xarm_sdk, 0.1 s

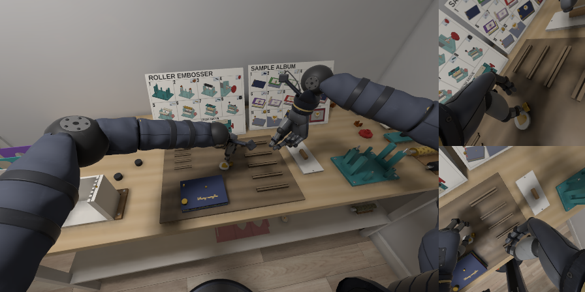R 501 -264 163, -23 68 -70, 22 -66 -72, 2, tips 15 38 125, 23 55 125, 6 55 125, -10 41 65, -22 39 59. L 583 -137 43, 0 0 -100, -86 50 0, 34, tips 15 -22 124, 24 -71 126, 6 -71 125, -10 -40 66, -21 -40 59. Base. Head -10 46. Camera 130 -14 575, 69 -12 -72, -17 -98 0
right.set_servo_cartesian([501.0, -263.6, 162.6, -134.1, 0.1, 18.8])
right.set_gripper_position(17)
right.move_thumb(14.9, 38.5, 124.6)
right.move_index(23.5, 55.3, 125.3)
right.move_middle(6.1, 55.5, 125.1)
right.move_ring(-10.1, 40.6, 65.5)
right.move_little(-21.7, 39.2, 59.3)
left.set_servo_cartesian([583.1, -137.2, 42.6, -179.8, 0.0, -120.3])
left.set_gripper_position(297)
left.move_thumb(15.5, -22.4, 124.1)
left.move_index(23.9, -70.9, 125.7)
left.move_middle(5.9, -71.1, 125.3)
left.move_ring(-9.9, -40.0, 65.9)
left.move_little(-21.0, -39.6, 59.0)
base.move(0.0, 0.0, 0.0)
head.move(-10.0, 45.8)

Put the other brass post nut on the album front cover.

right.set_servo_cartesian([500.7, -263.9, 162.5, -134.1, 0.1, 18.8])
right.set_gripper_position(18)
right.move_thumb(14.7, 38.5, 124.6)
right.move_index(23.6, 55.0, 125.3)
right.move_middle(6.1, 54.7, 125.4)
right.move_ring(-10.2, 40.7, 65.3)
right.move_little(-21.3, 39.1, 59.3)
left.set_servo_cartesian([581.6, -139.7, 33.6, -179.9, -0.1, -120.0])
left.move_thumb(15.2, -22.4, 124.1)
left.move_middle(5.9, -71.6, 125.3)
left.move_little(-21.5, -39.6, 58.3)
